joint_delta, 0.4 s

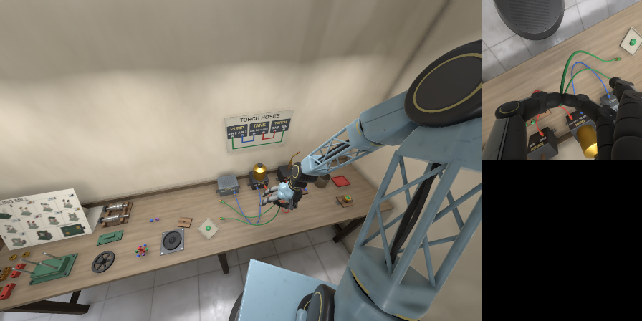R joints 14 29 28 134 -5 20 -74, 500 139 1036, -4 19 -98, 1 98 19, 0, tips 0 -12 159, 30 95 176, 0 8 161, -30 94 176. Torso joints 660. Base. Head 15 45. Camera 19 225 1814, 68 19 -71, 27 -96 0

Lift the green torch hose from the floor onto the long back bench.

R505592446474458470486500t500513492i500499500m500479486r500500500
